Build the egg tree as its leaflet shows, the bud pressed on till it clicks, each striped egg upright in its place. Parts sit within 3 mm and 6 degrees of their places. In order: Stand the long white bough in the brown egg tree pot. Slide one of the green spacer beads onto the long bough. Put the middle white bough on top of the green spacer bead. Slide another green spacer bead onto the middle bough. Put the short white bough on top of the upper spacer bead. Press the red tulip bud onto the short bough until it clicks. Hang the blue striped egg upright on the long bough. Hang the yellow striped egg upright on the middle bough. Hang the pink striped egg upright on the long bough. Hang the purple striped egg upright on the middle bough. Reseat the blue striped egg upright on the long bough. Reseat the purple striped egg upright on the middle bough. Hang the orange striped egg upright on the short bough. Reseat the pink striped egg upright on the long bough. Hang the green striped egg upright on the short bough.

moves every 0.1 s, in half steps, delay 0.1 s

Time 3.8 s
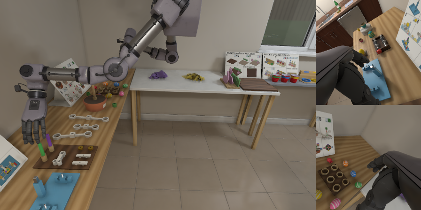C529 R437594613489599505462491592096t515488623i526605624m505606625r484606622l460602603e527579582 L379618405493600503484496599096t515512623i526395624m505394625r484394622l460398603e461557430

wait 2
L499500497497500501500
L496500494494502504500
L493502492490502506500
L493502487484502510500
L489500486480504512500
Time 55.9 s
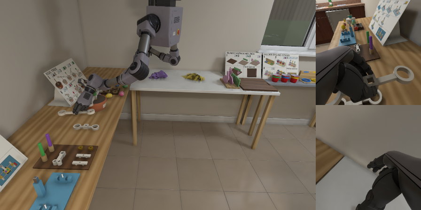C529 R474629750491599509501491600096t515488623i526605624m505606625r484606622l460602603e545614686 L379648503451587497495501600023t515474625i522436626m505436625r488458556l472460552e477584507

L498442593500512500500
L497444590500510500500
L499444591500510500500
L501444590499508502500
L503442591498508504500
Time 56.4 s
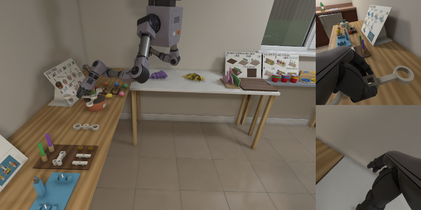C529 R474629751491599509501491600096t515488623i526605624m505606625r484606622l460602603e545614686 L379633527451587501505502600023t515474625i522436626m505436625r488458556l472460552e477591514

L506444595
L509448592498504504500
L517452591
L528462590500498504500
L536476583503494504500
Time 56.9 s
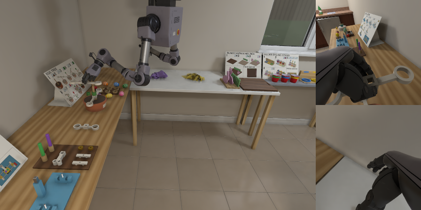C529 R474629751491599509501491600096t515488623i526605624m505606625r484606622l460602603e545614686 L382619551449586502509503600023t515474625i522436626m505436625r488458556l472460552e478610544

L545494574503490504500
L544506556504490502500
L535514538504492502500
L523514521504496502500
L510508507502498501500
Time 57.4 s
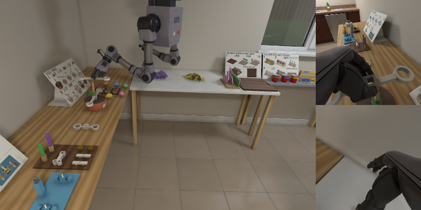C529 R474629751491599509501491600096t515488623i526605624m505606625r484606622l460602603e545614686 L392618567447585500501501600023t515474625i522436626m505436625r488458556l472460552e487616576

hold
hold
hold
L493502501
L484506501
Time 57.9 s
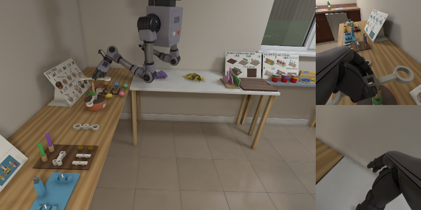C529 R474629751491599509501491600096t515488623i526605624m505606625r484606622l460602603e545614686 L393619567447585500500500600023t515474625i522436626m505436625r488458556l472460552e489616577

L478510500502498501500
L476512499
L482516500
L491518500
L498518499
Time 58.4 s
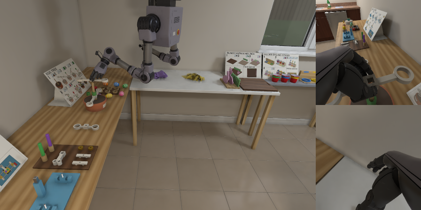C529 R474629751491599509501491600096t515488623i526605624m505606625r484606622l460602603e545614686 L388622567447585500499499600023t515474625i522436626m505436625r488458556l472460552e485616576

L498518499
L498518499
L500516500
L502518501
L502524501
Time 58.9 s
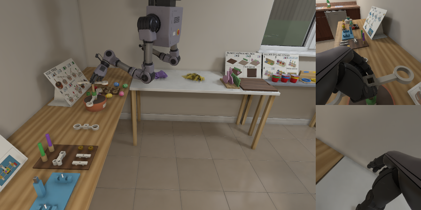C529 R474629751491599509501491600096t515488623i526605624m505606625r484606622l460602603e545614686 L387627567446584500500499600023t515474625i522436626m505436625r488458556l472460552e486616574

L500534500
L500540500
L500544500
L500546500
L500542500
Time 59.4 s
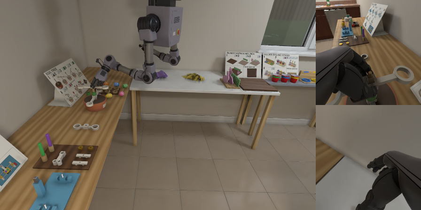C529 R474629751491599509501491600096t515488623i526605624m505606625r484606622l460602603e545614686 L387637567447585500499499600023t515474625i522436626m505436625r488458556l472460552e489616573

L502534501
L500522500
L500514500
L500506500
hold
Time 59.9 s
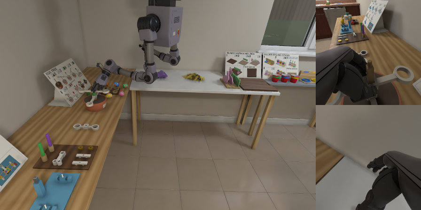C529 R474629751491599509501491600096t515488623i526605624m505606625r484606622l460602603e545614686 L387644567446584500500499600023t515474625i522436625m505436625r488458556l472460552e491616572

hold
Lt501489497i500506498m500504498
Lt500501500i500501500m500501500
Li500499500m500499500
hold
Lt500500499i500499500m500499500
Lt500501500i500499500m500499500
Lt500505500i500495500m500495500
Lt500507500i501491500m500492500r500501505l500501504
Lt500504500l501502505
Lr500501505l500502505
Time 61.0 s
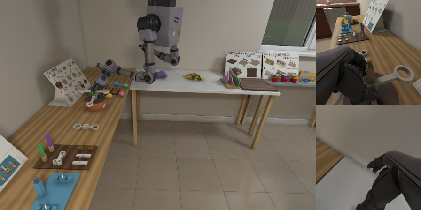C529 R474629751491599509501491600096t515488623i526605624m505606625r484606622l460602603e545614686 L387644567447585500500499600038t514481624i523428626m505428625r488459559l473461554e491616572

Lr500501505l500501504
Lr500501504
L502498501r500501503l500500502
L506492501
L512480499r500500501
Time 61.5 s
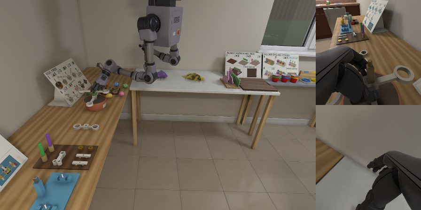C529 R474629751491599509501491600096t515488623i526605624m505606625r484606622l460602603e545614686 L388643567447585500500499600041t514482624i523425626m505426625r489460565l473463559e491616572

L518464500
L513450500499502502500t501503500i500497500m500496500
L503440504500506500500t501505500i500495500m500494500
L479434505500512500500
L453430510500518500500
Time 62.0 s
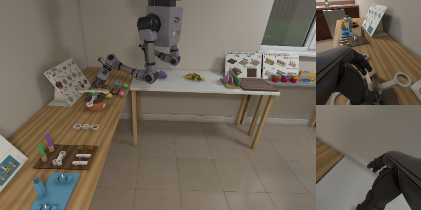C529 R474629751491599509501491600096t515488623i526605624m505606625r484606622l460602603e545614686 L390631567446584502503499600048t515485625i523422626m505421625r489460566l473463559e492616574

L434436516500524500500
L423448524500528500500
L422468534500530500500
L428490544500534500500
L440516552499534502500
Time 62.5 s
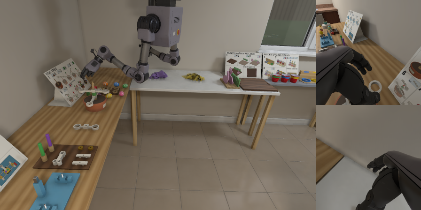C529 R474629751491599509501491600096t515488623i526605624m505606625r484606622l460602603e545614686 L371618574449585515527499596051t515486624i523420626m505420625r489460566l473463559e475616573

L455540558499534502500
L470560563500532500500
L481574564500530500500
L490584564500526500500
L499588560502522501500
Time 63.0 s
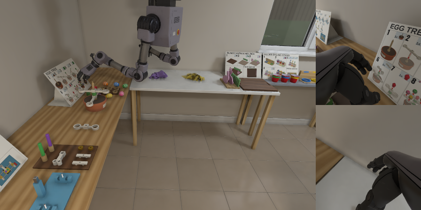C529 R474629751491599509501491600096t515488623i526605624m505606625r484606622l460602603e545614686 L362632590455585528553500585051t515486624i523420626m505420625r489460566l473463559e472616579

L506594559502520501500
L510592555500518500500
L514592552500518500500
L515586546502516501500
L516574539502512501500
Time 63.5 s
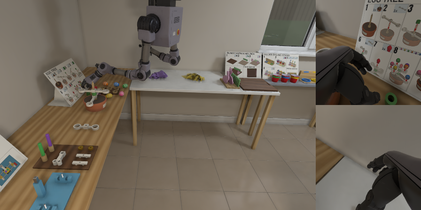C529 R474629751491599509501491600096t515488623i526605624m505606625r484606622l460602603e545614686 L363655605461585535567500574051t515486624i523420626m505420625r489460566l473463559e477615585

L512552529500508500500
L507532517
L503516508
hold
hold
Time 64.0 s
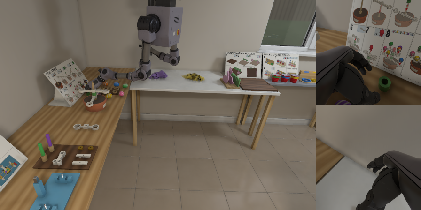C529 R474629751491599509501491600096t515488623i526605624m505606625r484606622l460602603e545614686 L365665611463585537571500571051t515486624i523420626m505420625r489460566l473463559e478615587

hold
L490508506
L480516512
L472526520
L469532520500502500500
L474534520
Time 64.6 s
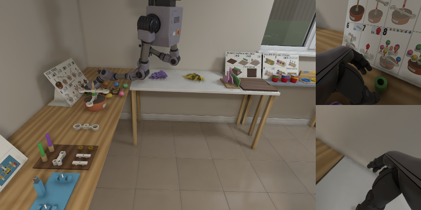C529 R474629751491599509501491600096t515488623i526605624m505606625r484606622l460602603e545614686 L362668613463585537571500571051t515486624i523420626m505420625r489460566l473463559e474615589

L481530515
L491522509
L495514506
hold
L499502502
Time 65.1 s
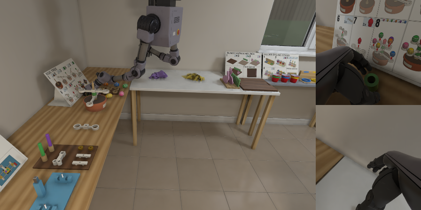C529 R474629751491599509501491600096t515488623i526605624m505606625r484606622l460602603e545614686 L357675617463585538571500570051t515486624i523420626m505420625r489460566l473463559e467613591

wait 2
Lt500495500i500504500m500503500
Lt500493500i500505500m500505500
Li499506500m500505500
Lt500495500i499506500m500505500
Lt500496500i499506500m500505500
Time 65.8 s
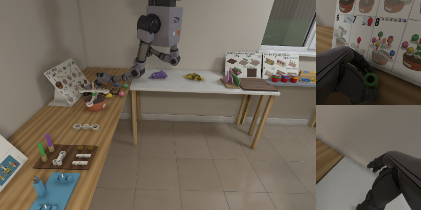C529 R474629751491599509501491600096t515488623i526605624m505606625r484606622l460602603e545614686 L357676617463585538571500570040t515480625i523426626m505425625r489460566l473463559e466613591

Lt500496500i499507500m500505500
Lt500496500i499507500m500505500
Lt500496500i499507500m500505500
Lt499500500i500502499m500505500
Lm500505500
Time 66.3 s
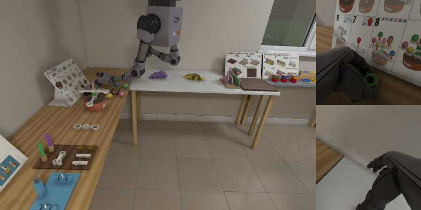C529 R474629751491599509501491600096t515488623i526605624m505606625r484606622l460602603e545614686 L357676617463585538571500570028t515477625i522434626m505433625r489460566l473463559e466613591

Lt500495499i500505499m500501500
Lt501488498i499508499m500502499r500500498l500500499
Lt501485497i499508499m500503498r500500497l500500497
Lr500500497
Lt502487497i499508498r500500497l500500497
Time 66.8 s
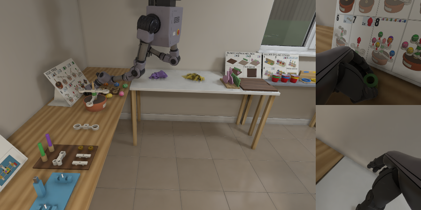C529 R474629751491599509501491600096t515488623i526605624m505606625r484606622l460602603e545614686 L357675617463585538571500570027t514476625i522435626m505434625r489460564l473463557e466613591

Lm500504498r500500497l500500498
Lr500500497l500500498
Lt502487497i499509497r500500497l500500498
Lr500499497l500499498
L500496500t502486497m500505499l500499498
L501490498r500499498l500499498
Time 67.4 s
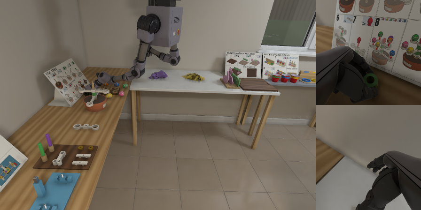C529 R474629751491599509501491600096t515488623i526605624m505606625r484606622l460602603e545614686 L357676617463585538571500570026t515476625i522435626m505434625r488459558l473462553e466613591

L503478499r500499498
L504462497500498500500t502485496l500499499
L505444491500496500500m500505498r500498499
L505430482500494500500i499510497l500499499
L507418472497490501500t502484496l500499499
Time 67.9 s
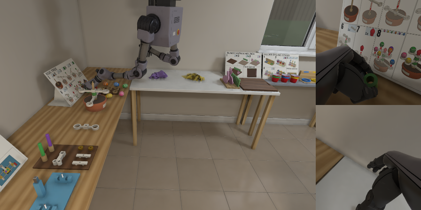C529 R474629751491599509501491600096t515488623i526605624m505606625r484606622l460602603e545614686 L358666616462585537570500571026t515475624i522435626m505434625r488457556l472461551e470614591

L510412462496486500500
L513410457496482500500
L514410451497478501500
L520414447497476501500
L524416443496476500500
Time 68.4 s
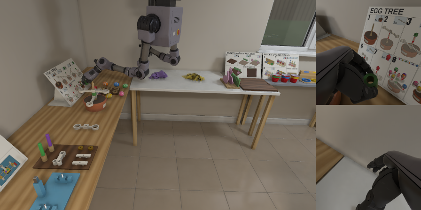C529 R474629751491599509501491600096t515488623i526605624m505606625r484606622l460602603e545614686 L361642604457585529558502581026t515475624i522435626m505434625r488457556l472460550e475614591

L530422441496474500500
L535426439497472501500
L544432435500470500500
L550442431500468500500
L558456431500466500500
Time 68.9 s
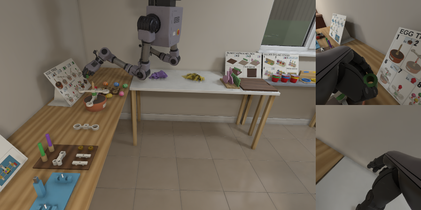C529 R474629751491599509501491600096t515488623i526605624m505606625r484606622l460602603e545614686 L371622588451585516537503593026t515475624i522435626m505434625r488457556l472460550e477615588

L566470432502464501500
L571484435502464501500
L567500442503468499500
L560508452503472499500
L544510466502480501500
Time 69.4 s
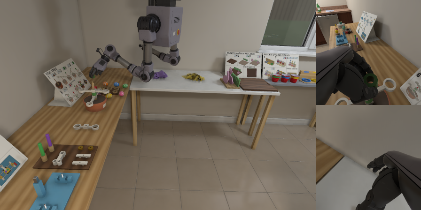C529 R474629751491599509501491600096t515488623i526605624m505606625r484606622l460602603e545614686 L388617571447585503508501600026t515475624i522435626m505434625r488457556l472460550e484616581

L526508480502488501500
L512504490
hold
hold
L491502500501500498500
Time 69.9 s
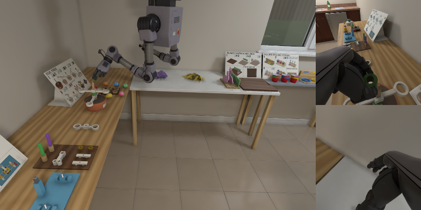C529 R474629751491599509501491600096t515488623i526605624m505606625r484606622l460602603e545614686 L393619567447585501501500600026t515475624i522435626m505434625r488457556l472460550e489616577

L482504500502500496500
L475508501502500496500
L475512501504500497500
L480516499
L489518499501500498500
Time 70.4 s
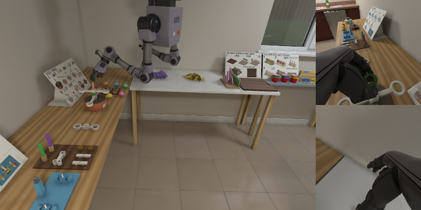C529 R474629751491599509501491600096t515488623i526605624m505606625r484606622l460602603e545614686 L388621567449586502501497600026t515475624i522435626m505434625r488457556l472460550e484616575

L497518501
L499518502
L500518500
L501518498
L500520500
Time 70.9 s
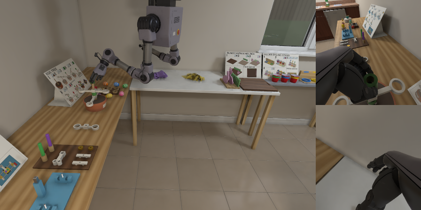C529 R474629751491599509501491600096t515488623i526605624m505606625r484606622l460602603e545614686 L387626567449586502500497600026t515475624i522435626m505434625r488457556l472460550e484616574

L500524500
L500530500
L500536500
L500538500
L500532500
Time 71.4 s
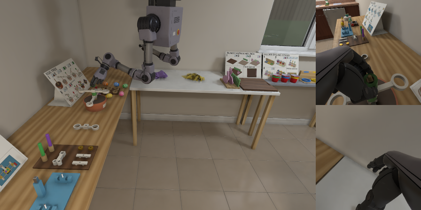C529 R474629751491599509501491600096t515488623i526605624m505606625r484606622l460602603e545614686 L387633567449586502501498600026t515475624i522435626m505434625r488457556l472460550e487616573

L500524500
L500514500
hold
hold
Lt502488497i499507498m500504498
Lt501496499i500503499m500501499
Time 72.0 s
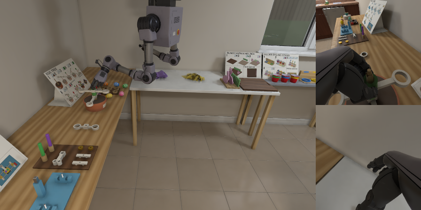C529 R474629751491599509501491600096t515488623i526605624m505606625r484606622l460602603e545614686 L387638567449586502501498600026t515476624i522435626m505434625r488457556l472460550e488616572

Lt500501500i500499500m500499500
hold
Li500499500m500499500
Lt500501500i500499500m500499500
Lt500503500i500497500m500497500
Lt500507500i501492500m500493501r500501503l500501502
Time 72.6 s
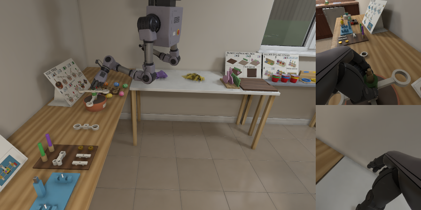C529 R474629751491599509501491600096t515488623i526605624m505606625r484606622l460602603e545614686 L387638567449586502501497600030t515478624i522433626m505432625r488457556l472460550e488616572

Lt500507500i501490500m500492501r500503506l500501504
Lt500503500r500503507l500501504
Lm500497500r500502506l500501505
Lr500500504l500501504
Lr500500503l500501504
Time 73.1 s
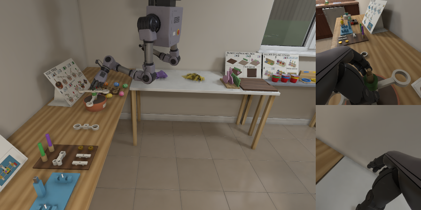C529 R474629751491599509501491600096t515488623i526605624m505606625r484606622l460602603e545614686 L387638567449586502501497600046t515484624i523423626m505424626r489460563l473461555e488616572

L504494502i500501500
L509488500
L516476499
L521466497i500499500m500499500
L529462497499506502500
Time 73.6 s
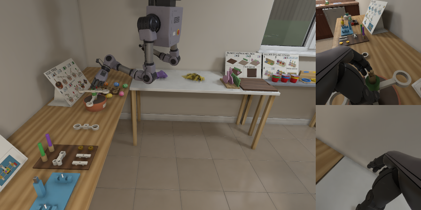C529 R474629751491599509501491600096t515488623i526605624m505606625r484606622l460602603e545614686 L389635567449586502501497600045t515484624i523423626m505423625r489460566l473462559e490616573

L536468496496512503500
L541482494495516502500
L539496493496518504500
L530504493496516504500
L522506496496514503500
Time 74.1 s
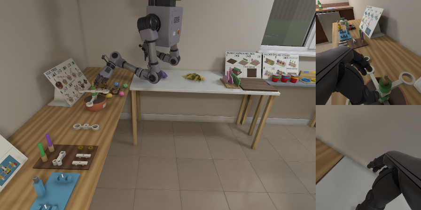C529 R474629751491599509501491600096t515488623i526605624m505606625r484606622l460602603e545614686 L398629566448585506511500599046t515484624i523422626m505422625r489460566l473462559e501615571

L510504498
L503502499
hold
hold
hold
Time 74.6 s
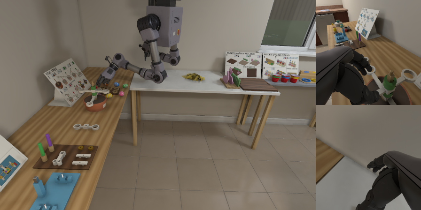C529 R474629751491599509501491600096t515488623i526605624m505606625r484606622l460602603e545614686 L401629565447585507517502598046t515484624i523422626m505422625r489460566l473462559e507613569

hold
B501501504
B504501515
B508502532
B512503548
B515505560
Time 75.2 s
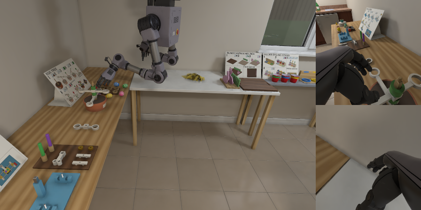C529 R464629748491599508495491599096t515488623i526605624m505606625r484606622l460602603e540614688 L403629559447585504511502599046t515484624i523422626m505422625r489460566l473462559e508613569

B517505567
B517505569
B517505569
B515505562
B512504551
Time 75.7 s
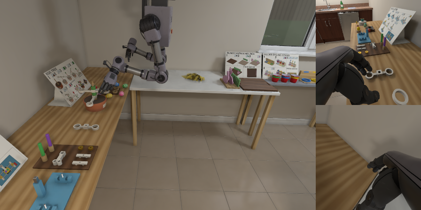C529 R428629734489599506473491596096t515488623i526605624m505606625r484606622l460602603e515614692 L411629536447585493489502599046t515484624i523422626m505422625r489460566l473462559e512613569

B509503536
B505501521
hold
hold
hold
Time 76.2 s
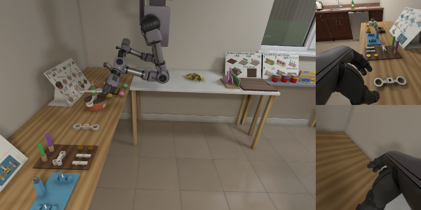C529 R411629724489599505462491592096t515488623i526605624m505606625r484606622l460602603e502614692 L418629524449585486477502597046t515484624i523422626m505422625r489460566l473462559e513613570

hold
hold
hold
L496512491500502500500
L489526481500506500500
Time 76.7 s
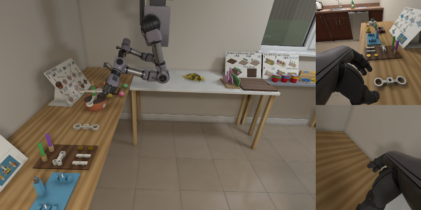C529 R412629724489599505462491592096t515488623i526605624m505606625r484606622l460602603e503614692 L417630525449585486477502597046t515484624i523422626m505422625r489460566l473462559e513613570

L482542469500508500500
L475556461502510501500
L471566452502514501500
L469574446501514498500
L468576443501514498500
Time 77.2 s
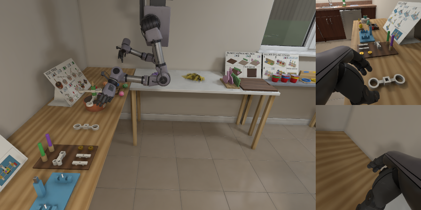C529 R412629724489599505462491592096t515488623i526605624m505606625r484606622l460602603e503614692 L411644515447585492487501599046t515484624i523422626m505422625r489460566l473462559e514612553

L465576446502516501500
L468570448502514501500
L473562455502512501500
L479546467500510500500
L487534478500508500500
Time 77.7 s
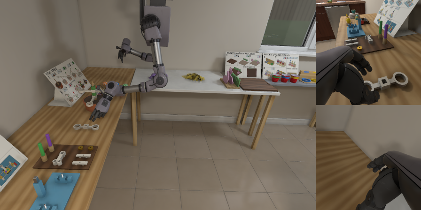C529 R412629724489599505462491592096t515488623i526605624m505606625r484606622l460602603e503614692 L403662501447585500499500600046t515484624i523422626m505422625r489460566l473462559e509610538

L492516489
L497506496
hold
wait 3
L499500502
hold
